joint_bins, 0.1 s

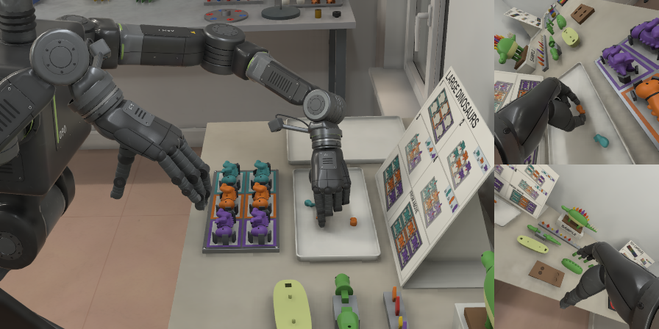R joints 93 89 -47 120 -88 94 -149, 357 -398 333, 0 0 -100, 100 0 0, 96, tips 15 -12 123, 21 106 124, 4 106 125, -13 107 122, -28 104 102. L joints 83 27 -94 68 115 -53 -55, 558 71 19, 0 0 -100, -12 99 0, 13, tips 15 -27 124, 15 -65 126, 6 -44 74, -9 -40 66, -21 -39 59. Torso joints 260. Base. Camera 599 -1266 827, -12 88 -46, 99 12 -4

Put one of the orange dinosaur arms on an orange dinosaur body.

128 128 128 128 128 128 128 255 128 128 128 128 128 128 128 128 128 128 128 128 128 128 128 128 128 128 128 128 128 128 17 128 127 128 128 129 128 128 128 128 128 128 128 128 128 128 128 128 128 128
